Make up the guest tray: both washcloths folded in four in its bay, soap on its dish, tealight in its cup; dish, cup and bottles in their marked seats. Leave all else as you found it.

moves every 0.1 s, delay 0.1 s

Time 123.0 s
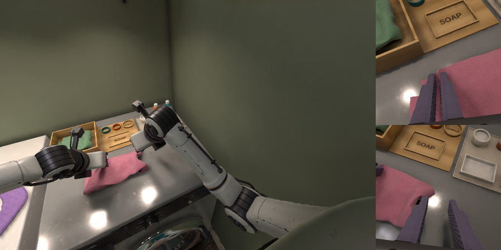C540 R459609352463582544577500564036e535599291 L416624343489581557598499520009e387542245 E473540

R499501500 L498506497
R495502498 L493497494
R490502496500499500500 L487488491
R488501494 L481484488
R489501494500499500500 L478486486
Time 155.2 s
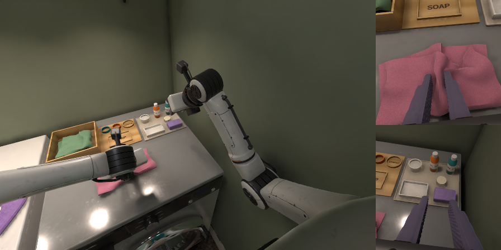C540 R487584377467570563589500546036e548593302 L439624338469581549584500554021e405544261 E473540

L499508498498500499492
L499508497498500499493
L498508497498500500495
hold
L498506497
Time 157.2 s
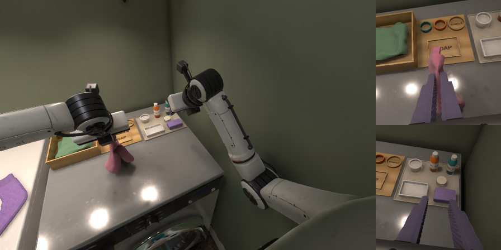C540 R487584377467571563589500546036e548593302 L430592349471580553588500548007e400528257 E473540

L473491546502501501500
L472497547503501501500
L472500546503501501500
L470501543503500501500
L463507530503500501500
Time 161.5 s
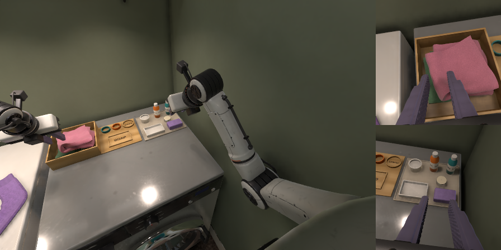C540 R488585376467571563589500546036e548593302 L372604357474582551589500546032e389539248 E473540

L507482488502500501500
L512472477504500502500
L516473468504500502500
L519479465503500502500
L520485464503500502500
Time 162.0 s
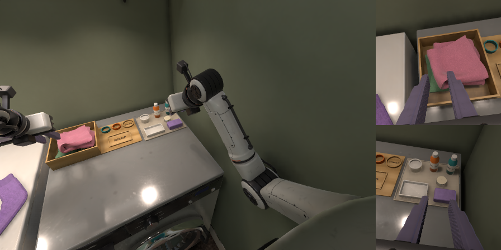C540 R487585377467571563589500546036e548593302 L377595348472579555589500546032e381533237 E473540

L521488462503500501500
L520489461502500501500
L518490466502500501500
L510495481
hold
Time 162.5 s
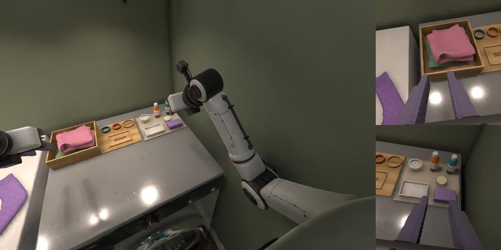C540 R487585377467571563589500546036e548593302 L387587328469574560589500546032e374530221 E473540

L500501500
hold
B500500501
B500500508
B500500519
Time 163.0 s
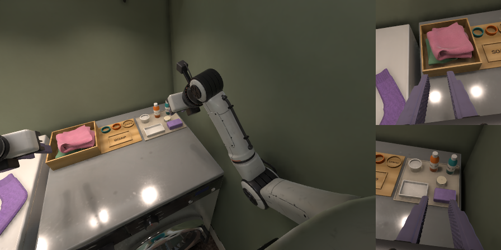C540 R487585377467571563589500546036e548593302 L388587326469574560589500546032e374530220 E473540

R499500500 B500500531
L499500499 B500500542
L499500499 B500500552
R499500499 L499500499 B500500561
B500500568
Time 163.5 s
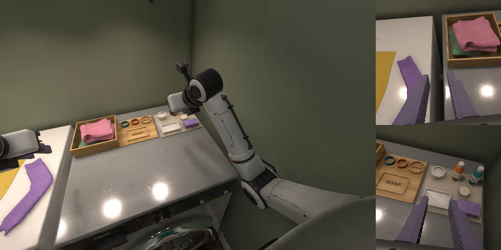C540 R487585377467571563589500546036e547593302 L388587326469574559589500546032e373530220 E473540

R499499500 B500500573
R499499500 B500500575
B500500577
B500500576
B500500573
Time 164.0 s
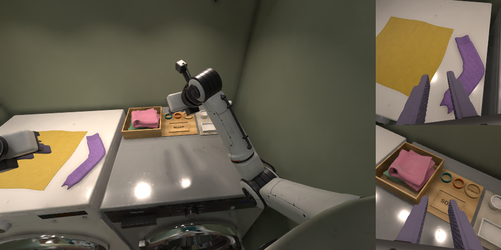C540 R487584376467571563589500546036e547593302 L388587326469574560589500546032e373530220 E473540

B500500569
L500500500 B500500563
B500500554
R501500500 B500500545
B500500535
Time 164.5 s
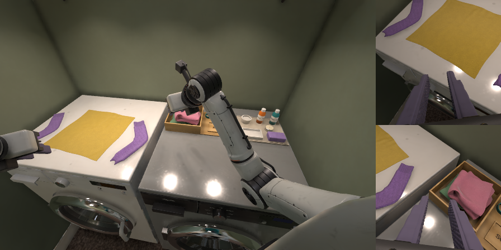C540 R487584376468571563589500546036e547593302 L388587326469574560589500546032e374530220 E473540

L501500501 B500500523
R501500500 B500500511
R502501501 L501500501
L501500501
hold
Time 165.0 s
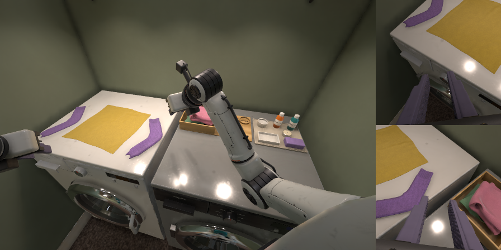C540 R487585377467571563589500546036e548593302 L388587326469574560589500546032e374530220 E473540

hold
R522505499498504500540
R545510498496507500540
R554512497495508500540
R554513497495508499540
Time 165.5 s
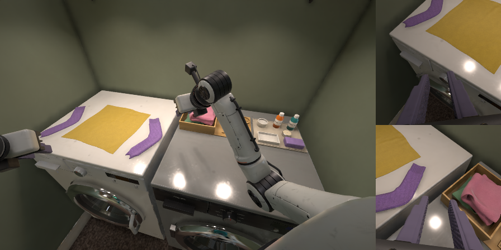C540 R497587376471572562591501541036e553595300 L388587327469574560589500546032e374530220 E473540

R553513497495509499540
R553512497494509499533
R553512497494509499500
R553512497495509499500
R553513497495509499500
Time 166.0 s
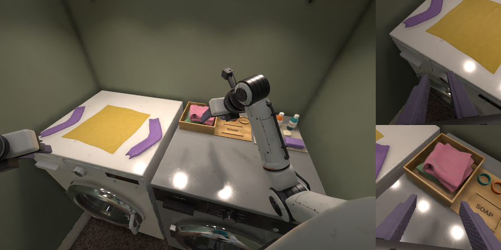C540 R526594374481579559596504526085e566598295 L388587327469574560589500546032e374530220 E473540

R553512497494509499500
R553512497494509498500
R552512496495509498500
R553512496495509499500
R553512497495509499500
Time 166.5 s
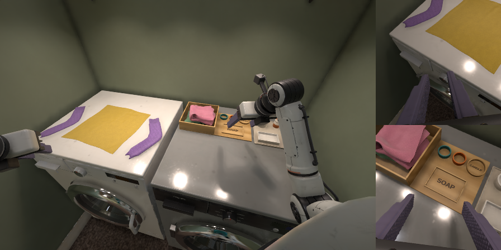C540 R555600373491584553599504509086e578599289 L388587326469574560589500546032e374530220 E473540

R553513497494509499500
R553512496494509499500
R552512496495509499500
R553512496495509498500
R553512496495509498500
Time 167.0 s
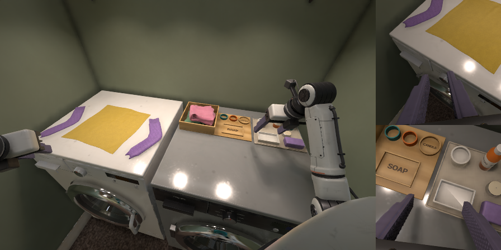C540 R584607371500589545600504492086e587597284 L388587327469574560589500546032e374530220 E473540

R553511496495509499500
R552511496495509499500
R548511496496508499500
R530507498497505499500
R510502499499502499500
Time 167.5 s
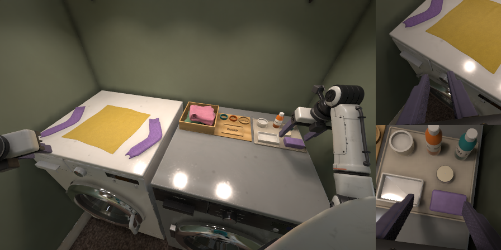C540 R613613368507593536597501477086e596592283 L388587326469574560589500546032e374530220 E473540

hold
hold
R501509503
R501518506
R501518506
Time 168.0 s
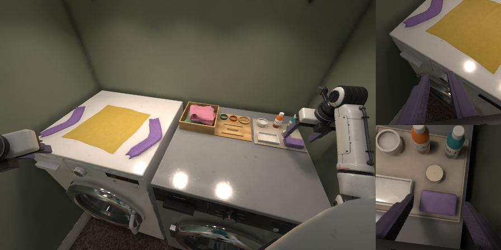C540 R616615369509593535597500475086e596592283 L388587327469574560589500546032e374530220 E473540

R501513505
R500508503
R500503501
hold
hold
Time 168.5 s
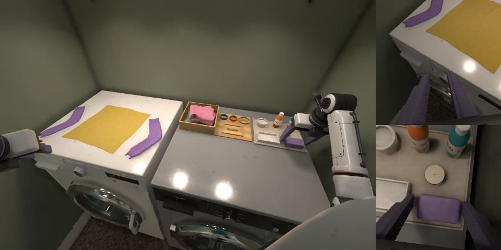C540 R616621371509593535597500475086e595593282 L388587327469574560589500546032e374530220 E473540

R500500500500500500460
R500500500500500500460
R500500500500500500460
hold
R500500500500500500460
R500500500500500500490
R500498500500500500490
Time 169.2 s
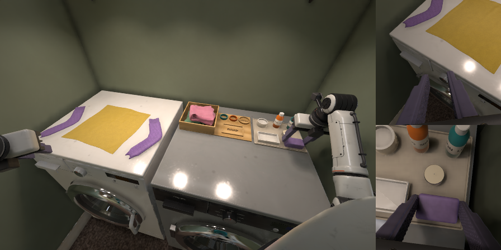C540 R616621371509593535597500475071e595593282 L388587327469574559589500546032e374530220 E473540

R499489500500500500490
R497480501
R488481505
R478487509
R468495512
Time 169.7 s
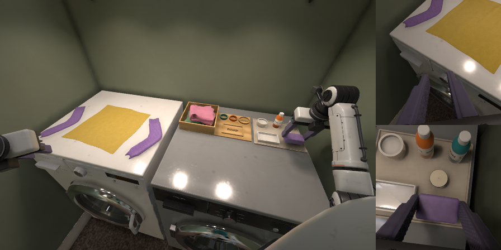C540 R612615372509593535597500475071e595591285 L388587327469574559589500546032e374530220 E473540

R461500515
R458503516
R461503515
R475502509
hold
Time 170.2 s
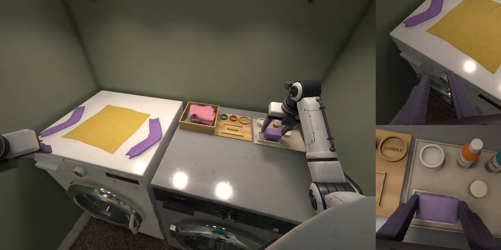C540 R592615380509593534597500475071e587592292 L388587326469574559589500546032e374530220 E473540

hold
hold
R500505500
R501510499
R501512499
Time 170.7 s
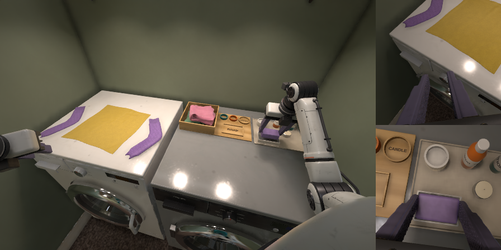C540 R591617380509593535597500475071e586592292 L388587327469574559589500546032e374530220 E473540

R501511499
R500507500
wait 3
R500500500500500500533
hold
hold
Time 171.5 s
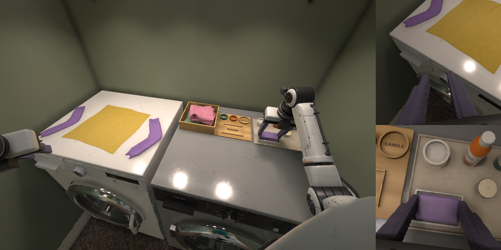C540 R592620380509593535597500475071e586594290 L388587326469574559589500546032e374530220 E473540

hold
hold
hold
R500502500
R500507499500501500500
